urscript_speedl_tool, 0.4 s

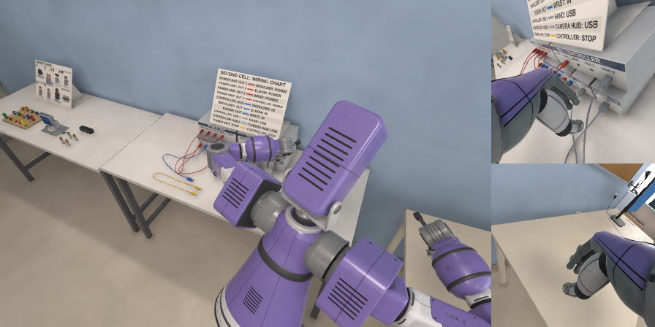R 637 921 488, 1 100 9, 100 -2 9, 25, tips 15 27 124, 24 67 125, 7 66 125, -10 41 66. L 106 970 1017, 8 99 8, 64 1 -77, 28, tips 15 -25 124, 24 -68 126, 7 -68 126, -10 -40 66. Base. Camera 1113, -2 69 72, 100 3 0

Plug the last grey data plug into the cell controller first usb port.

speedl(in_tool([0.000, 0.000, 0.000, 0.00, 0.00, 0.00]), a=5) # right
rq_move(187) # right
set_thumb([0.000, 0.000, 0.000]) # right
set_index([0.000, 0.000, 0.000]) # right
set_middle([0.000, 0.000, 0.000]) # right
set_ring([0.000, 0.000, 0.000]) # right
speedl(in_tool([0.107, 0.190, -0.003, -0.04, -0.01, 0.57]), a=5) # left
rq_move(182) # left
set_thumb([0.000, 0.000, 0.000]) # left
set_index([0.000, 0.000, 0.000]) # left
set_middle([0.000, 0.000, 0.000]) # left
set_ring([0.000, 0.000, 0.000]) # left
set_base([0.000, 0.000, 0.000])
